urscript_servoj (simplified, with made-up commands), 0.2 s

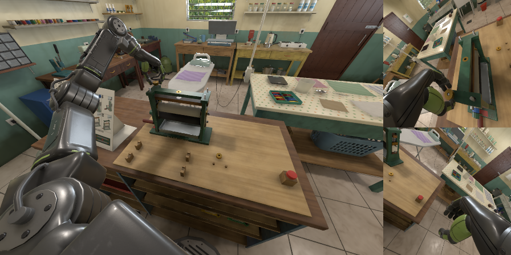R joints 139 81 -91 118 104 -93 26, 351 -328 343, 0 0 -100, 97 26 0, 34, tips 15 22 125, 21 72 125, 4 71 125, -12 72 121, -27 74 109. L joints 97 62 -59 53 97 -95 -43, 522 492 283, 0 0 -100, -78 63 0, 28, tips 16 -26 124, 24 -68 125, 5 -69 125, -10 -42 57, -22 -41 52. Torso joints 431. Base. Head 30 42. Camera 94 42 527, 64 37 -67, 50 -86 0
right: servoj([2.4181, 1.4208, -1.5952, 2.0654, 1.8154, -1.6280, 0.4544])
right: rq_move(164)
right: set_thumb([0.015, 0.022, 0.125])
right: set_index([0.021, 0.072, 0.125])
right: set_middle([0.004, 0.071, 0.125])
right: set_ring([-0.012, 0.072, 0.121])
right: set_little([-0.027, 0.074, 0.109])
left: servoj([1.6847, 1.0738, -1.0362, 0.9239, 1.6955, -1.6585, -0.7585])
left: rq_move(181)
left: set_thumb([0.016, -0.026, 0.124])
left: set_index([0.024, -0.068, 0.125])
left: set_middle([0.005, -0.069, 0.125])
left: set_ring([-0.010, -0.042, 0.057])
left: set_little([-0.022, -0.041, 0.052])
set_torso([0.431])
set_base([0.000, 0.000, 0.0000])
set_head([0.5284, 0.7327])

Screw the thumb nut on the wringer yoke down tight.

right: rq_move(165)
left: servoj([1.6404, 1.1891, -1.0506, 1.2171, 1.5424, -1.5010, -0.2391])
left: rq_move(176)
left: set_thumb([0.015, -0.025, 0.124])
left: set_index([0.024, -0.069, 0.125])
left: set_middle([0.006, -0.070, 0.125])
left: set_ring([-0.010, -0.041, 0.062])
left: set_little([-0.021, -0.040, 0.055])
set_base([0.000, 0.000, 0.0004])
set_head([0.5305, 0.7327])
